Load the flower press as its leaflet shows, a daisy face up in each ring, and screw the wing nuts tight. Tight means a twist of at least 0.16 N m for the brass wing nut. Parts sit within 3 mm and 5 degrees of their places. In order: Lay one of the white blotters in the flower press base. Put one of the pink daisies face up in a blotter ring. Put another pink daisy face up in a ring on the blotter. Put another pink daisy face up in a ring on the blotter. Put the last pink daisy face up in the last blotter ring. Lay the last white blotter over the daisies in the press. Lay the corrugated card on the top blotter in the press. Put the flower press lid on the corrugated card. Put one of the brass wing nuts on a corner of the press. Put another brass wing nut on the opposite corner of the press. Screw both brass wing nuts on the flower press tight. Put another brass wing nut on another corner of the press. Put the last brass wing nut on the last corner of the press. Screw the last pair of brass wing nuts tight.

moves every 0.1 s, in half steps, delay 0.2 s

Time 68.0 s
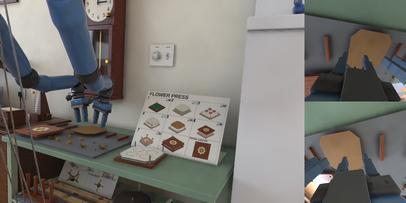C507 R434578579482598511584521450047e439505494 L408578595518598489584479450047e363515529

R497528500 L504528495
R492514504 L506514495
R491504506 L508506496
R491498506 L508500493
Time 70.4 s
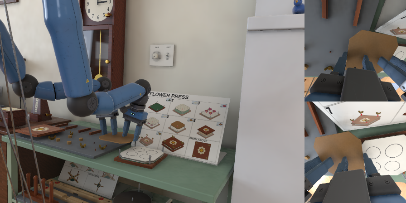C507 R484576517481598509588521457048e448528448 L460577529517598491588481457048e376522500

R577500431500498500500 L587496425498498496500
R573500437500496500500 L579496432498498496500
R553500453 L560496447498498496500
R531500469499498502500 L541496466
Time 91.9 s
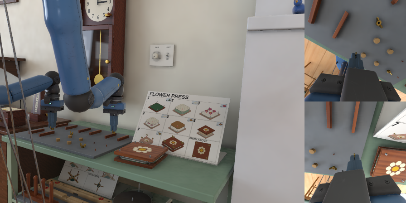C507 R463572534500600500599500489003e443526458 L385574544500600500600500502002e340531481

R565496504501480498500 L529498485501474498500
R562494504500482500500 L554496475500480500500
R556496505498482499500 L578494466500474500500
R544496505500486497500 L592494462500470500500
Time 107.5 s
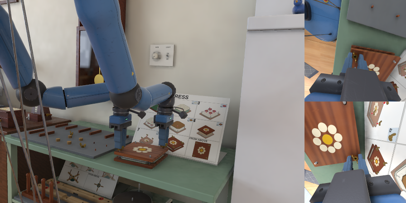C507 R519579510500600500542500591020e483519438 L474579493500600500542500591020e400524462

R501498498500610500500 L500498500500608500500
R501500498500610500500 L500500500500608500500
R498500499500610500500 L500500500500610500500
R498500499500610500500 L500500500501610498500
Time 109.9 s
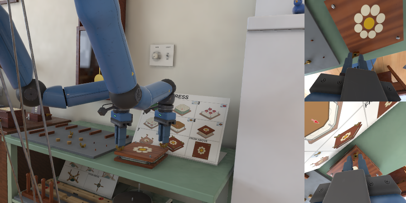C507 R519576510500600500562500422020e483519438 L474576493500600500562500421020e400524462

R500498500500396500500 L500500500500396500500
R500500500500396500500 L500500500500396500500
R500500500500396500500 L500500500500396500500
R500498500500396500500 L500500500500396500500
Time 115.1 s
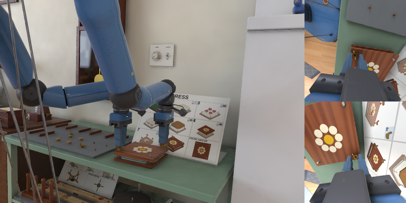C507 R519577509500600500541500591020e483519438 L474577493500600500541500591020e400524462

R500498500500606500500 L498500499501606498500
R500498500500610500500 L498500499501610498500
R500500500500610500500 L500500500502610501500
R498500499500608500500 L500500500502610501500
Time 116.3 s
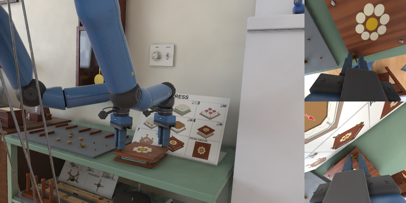C507 R519579510501600500549499413020e483519438 L474579493500600500548500413020e400524462

R499500502500610500500 L501500498500608500500
R499498502500598500500 L500498500500598500500
R500486500500546500500 L500488500500546500500
R500478500502486501500 L498478499500486500500
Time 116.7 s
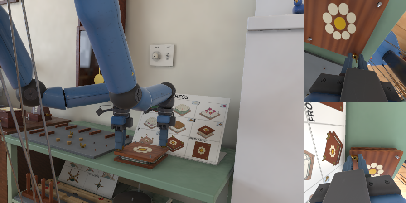C507 R519579509500600500468500405020e483519438 L474579493500600500468500405020e400524462

R500484500502438501500 L498482499500438500500
R500494500500408500500 L498494499500410500500
R500498500500398500500 L500500500500398500500
R500500500500396500500 L500500500500396500500
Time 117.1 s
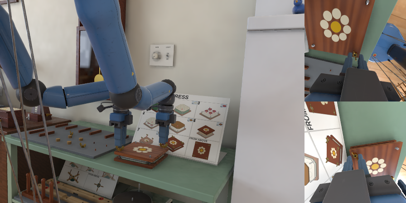C507 R519576510500600500469500405020e483519438 L474576493501600500469500405020e400524462

R501500498500396500500 L500500500500396500500
R500500500500396500500 L500500500498396499500
R500498500500396500500 L500500500498396499500
R500498500500396500500 L500500500500396500500
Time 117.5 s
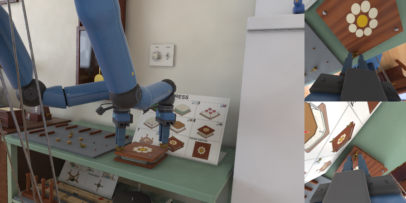C507 R519576510500600500554500416020e483519438 L474576493500600500554500416020e400524462

R500500500500396500500 L500500500500396500500
R498500499500396500500 L500498500500396500500
R498500499500396500500 L498498499500396500500
R500500500500396500500 L498500499500396500500
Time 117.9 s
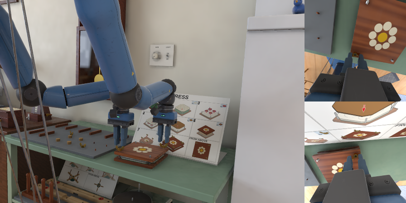C507 R519576510500600500598500480020e483519438 L474576493500600500598500480020e401524462

R500498500500396500500 L500500500498396499500
R500498500500396500500 L500500500500396497500
R500500500500396500500 L500498500500396500500
R500502500500402500500 L500502500500402500500
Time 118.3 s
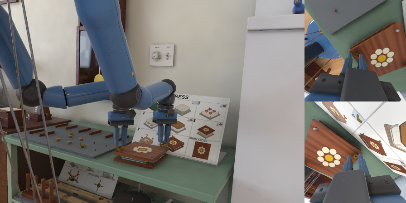C507 R519576510500600500588500548020e483519438 L474576493500600500588500547020e400524462

R500512500500440500500 L500512500500440500500
R500520500500480500500 L498520499500480500500
R500514500 L500514500
hold
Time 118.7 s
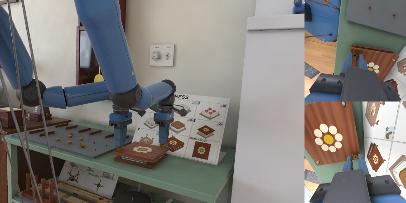C507 R519577510500600499541501591020e483518438 L474577493500600500541500591020e400524462

hold
hold
hold
R498500499501546498500 L500500500500546500500
R500500500501592498500 L500500500500592500500
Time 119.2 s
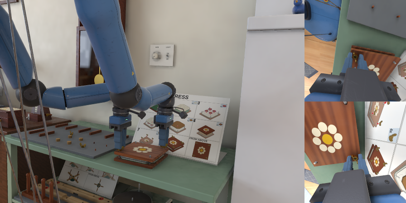C507 R519579510500600499539501592020e483518438 L474579493500600500540500592020e400524462

R500500500500608500500 L500498500500608500500
R500500500502610501500 L501498498500610500500
R500500500500610500500 L501498498500610500500
R500500497500608500500 L500500500500608500500
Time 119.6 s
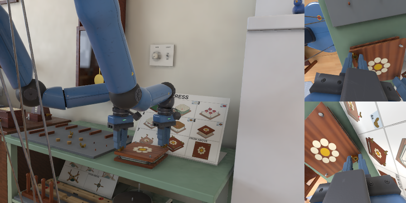C507 R519579510500600500582500557020e483519438 L474579493501600500582500557020e400524462

R498500499500608500500 L500500500502608501500
R498500499500610500500 L500500500502610501500
R498500499500610500500 L500500500500610500500
R498500499502610501500 L500500500500610500500
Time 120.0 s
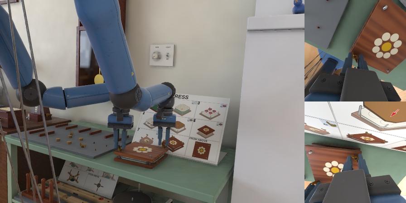C507 R519579510501600500598500478020e483519438 L474579493500600500598500478020e400524462

R498500499502608501500 L500500500500610500500
R500500500500608500500 L501498498500608500500
R500498500499610502500 L501498498500608500500
R499498502502610501500 L501500498500610500500
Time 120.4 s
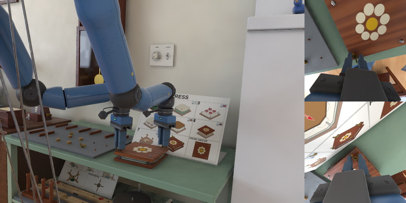C507 R519579509500600500549500413020e483519438 L474579493500600500548500412020e400524462

R499498502500610500500 L500500500500610500500
R500498500500598500500 L500498500500598500500
R500488500501546498500 L500488500500546500500
R500478500501486498500 L500478500500486500500
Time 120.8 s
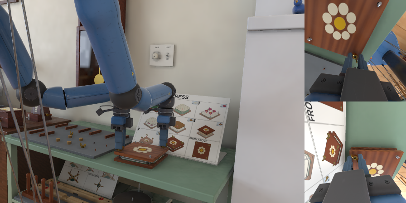C507 R519579509500600500468499405020e483519438 L474579493500600500468500405020e400524462

R500482500500438500500 L498482499500438500500
R500494500499408502500 L498494499500408500500
R500500500500398500500 L498500499500398500500
R500500500500396500500 L500500500500396500500
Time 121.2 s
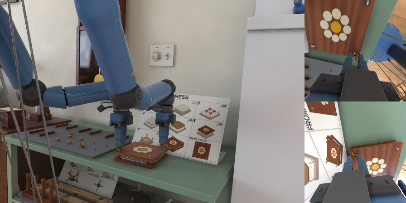C507 R519576510500600500469500405020e483519438 L474576493500600500468500405020e400524462

R500500500500396500500 L500500500500396500500
R500498500500396500500 L500500500500396500500
R500500497500396500500 L500500500498396499500
R498500499500396500500 L500498500498396499500
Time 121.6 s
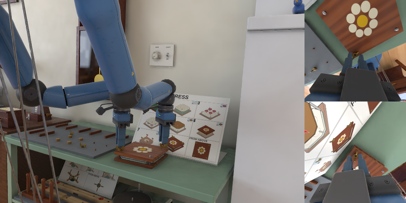C507 R519576510500600500545500411020e483519438 L474576493500600500545500411020e400524462

R500500500500396500500 L498498499500396500500
R500498500500396500500 L500500500500396500500
R500498500500396500500 L500500500500396500500
R500500500500396500500 L500500500500396500500
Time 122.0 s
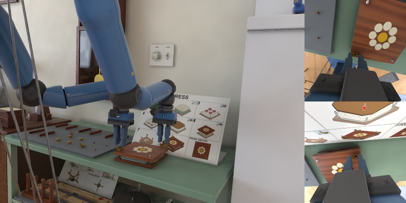C507 R519576510500600500596500470020e483519438 L474576493500600500595500470020e400524462

R500500500500396500500 L500500500500396500500
R500498500500396500500 L500500500500396500500
R500498500500396500500 L498498499500396500500
R500502500500402500500 L498500499501402498500
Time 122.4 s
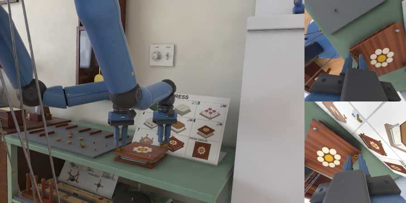C507 R519576510500600500588500548020e483519438 L474576493500600500588500547020e401524462

R500512500501440498500 L500512500501440498500
R500520500501488498500 L500522500500488500500
R498516499500544500500 L500514500500544500500
R500504500500588500500 L500504500500588500500
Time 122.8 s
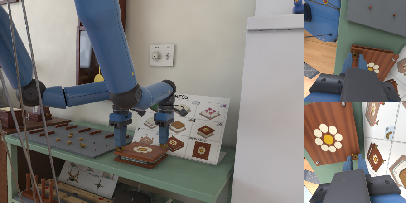C507 R519577510500600500540500591020e483519438 L474577493500600501541499591020e400524462

R500500500500606500500 L500500500500606500500
R500500500500608500500 L500500500500608500500
R498500499500608500500 L500500500500608500500
R498500499500610500500 L500500500500610500500
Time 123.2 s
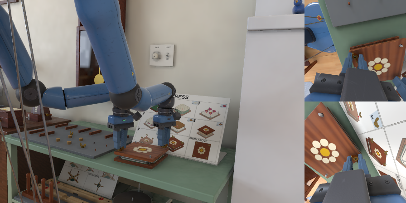C507 R519579510500600500587500549020e483519438 L474579493500600500588499548020e400524462

R498500499500610500500 L500500500500610500500
R498500499500610500500 L500500500500610500500
R498500499499610502500 L500500500502610501500
R498500499500608503500 L498500499502608501500
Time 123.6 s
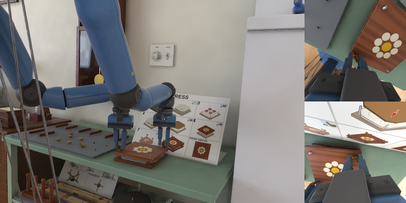C507 R519579510501600500598499478020e483519438 L474579493501600500597499478020e400524462

R500498500502608501500 L498500499500608500500
R498498499500610500500 L498500499500610500500
R498498499500610500500 L500500500500610500500
R499498502500610500500 L500500500500610500500
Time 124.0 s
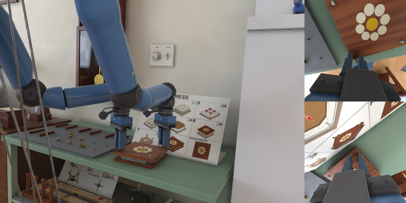C507 R519580510500600500549500413020e483519438 L474579493500600500549500413020e400524462

R499500502500610500500 L500498500500610500500
R500500500500600500500 L500498500502600501500
R500500500500562500500 L500500500500562500500
R500500500500522500500 L500500500500522500500
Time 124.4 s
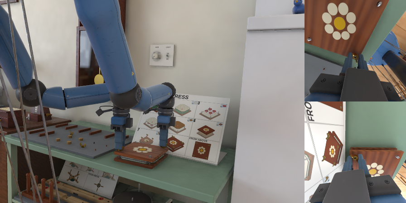C507 R519579509500600500468500405020e483519438 L474579493501600500467500405020e400524462

hold
hold
R500486500500484500500 L500486500500484500500
R500476500500462500500 L500476500500462500500
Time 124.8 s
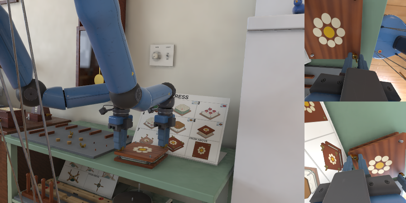C507 R519580510500600500443500418020e483519438 L474579493500600500443500418020e400524462

R500482500500434500500 L500482500500434500500
R500494500500410500500 L498494499500410500500
R500498500500398500500 L498498499500398500500
R500500500500396500500 L500500500500396500500
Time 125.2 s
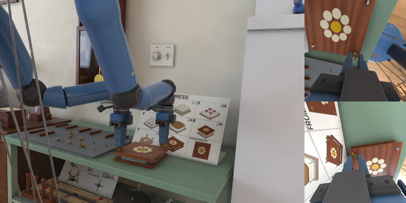C507 R519576510500600500469500405020e483519438 L474576493500600500468500405020e400524462

R500500500500396500500 L500500500500396500500
R501500498500396500500 L500500500500396500500
R500498497500396500500 L500500500498396499500
R498498499500396500500 L500500500498396499500
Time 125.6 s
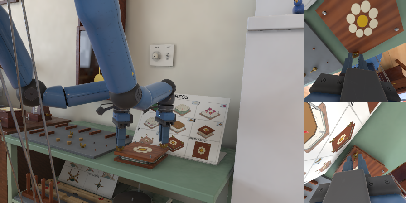C507 R519576510500600500545500411020e483519438 L474576493500600500545500411020e400524462

R499500502500396500500 L498500499500396500500
R500500500500396500500 L498498499500396500500
R500500500500396500500 L500498500500396500500
R500500500500396500500 L500500500500396500500
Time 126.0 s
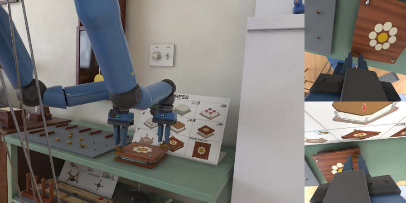C507 R519576510500600500596500470020e483519438 L474576493500600500595500470020e400524462

R500498500500396500500 L500500500500396500500
R500498500500396500500 L500500500500396500500
R500500500500396500500 L500500500500396500500
R500502500500402500500 L500502500501402498500
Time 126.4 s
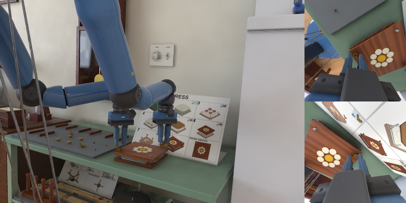C507 R519576510500600500588500548020e483519438 L474576493500600500588500547020e400524462

R500512500500440500500 L501510498501440498500
R500520500500480500500 L500520497500480500500
R498514499 L500516500
hold
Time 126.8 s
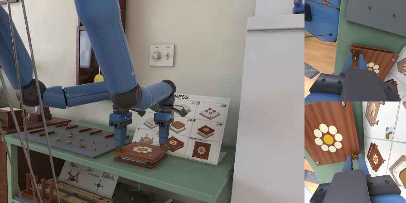C507 R519578510500600500540500592020e483519438 L474578493501600501540499592020e400524462

R500500500 L500498500
hold
hold
hold
R500498500500540500494 L500500500500540500494
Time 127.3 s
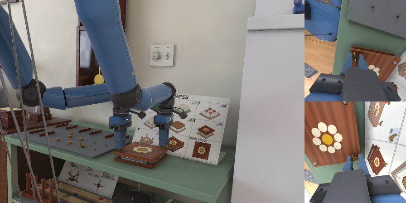C507 R519579510500600500539500592020e483519438 L474579493500600500540500592020e400524462

R500498500500582500500 L500500500500582500500
R500500500500596500500 L500500500500594500500
R500500500500596500500 L500500500500596500500
R501500498500596500495 L500500500500596500495
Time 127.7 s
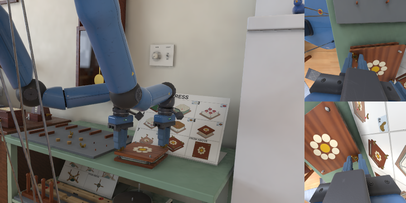C507 R519579510500600500572500569020e483519438 L474579493500600500572499569017e400524462

R500500497500596500500 L500500500500596500500
R498500499500596500497 L500500500500596500497
R498500499500596500500 L500500500500596500500
R497500500500596500497 L500500500500596500497
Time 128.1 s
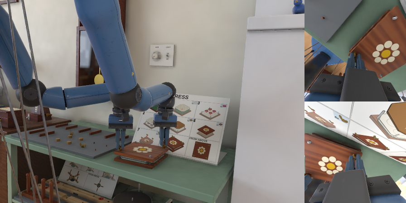C507 R519579510500600500600500503004e483519438 L474579493501600500600499503003e400524462

R497500500499596502500 L500500500500596500500
R497500500499596502500 L500500500500596500500
R496500499500596500504 L500500500500596500504
R496500499500596500500 L500500500501596498500
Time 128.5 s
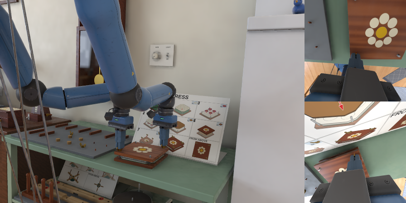C507 R519579510500600500576500435003e483519438 L474579493500600500576500435002e400524462

R497500500502596501500 L500500500501596498500
R497500500502596501500 L500500500502598501500
R497500500500594500500 L500500500500594500500
R497500500499582502500 L500500500500582500500
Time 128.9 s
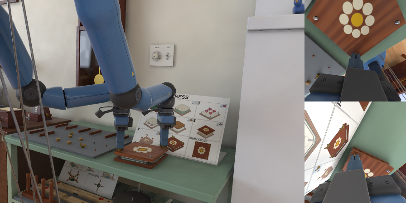C507 R519579509500600500513500401003e483519438 L474579493500600500513500401002e400524462

R497500500500568500500 L500500500500568500500
R497500500500554500500 L501500498500554500500
R497500500502540501500 L500500500500542500500
R497500500502524501500 L501500498500524500500
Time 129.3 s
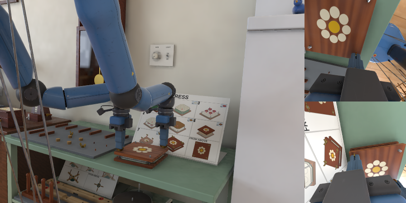C507 R519579509501600500456500410003e483519438 L474579493500600500457500410003e400524462

R497500500500510500504 L501500498500510500504
hold
hold
hold
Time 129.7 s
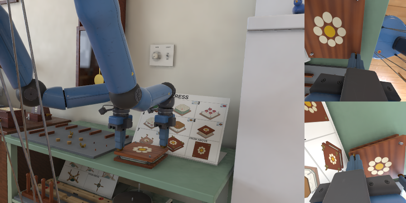C507 R519579509501600500445500417005e483519438 L474579493500600500444500417004e400524462

hold
hold
hold
R500500500500500500500 L500500500500500500500
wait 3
R500500500500500500500 L500500500500500500500
hold
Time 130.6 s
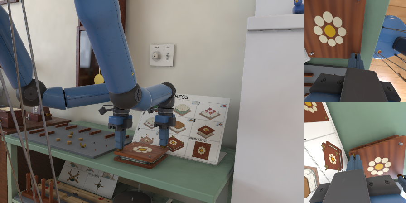C507 R519579509501600499445500416004e483519438 L474579493500600501445500416004e400524462

hold
hold
R500500500500502500516 L501500498500502500516
hold
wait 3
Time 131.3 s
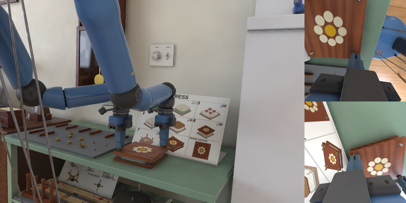C507 R519579509501600499446500416004e483519438 L474579493500600501446501416004e400524462

hold
R500496500 L497496500
R499488502500498500500 L498488499500498500500
R496482502502496501500 L496482502498492499500
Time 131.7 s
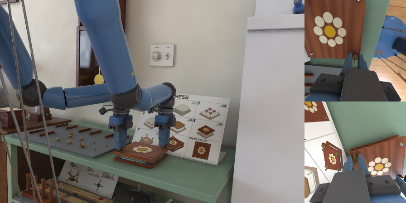C507 R519579509500600499446500416020e483519438 L474579493500600501445500416020e400524462

R497476500502492501500 L483476520498482499500
R500476500500490500500 L467478540500472500500
R499486502500494500500 L451488561500466500500
R492496501 L441498575500464500500
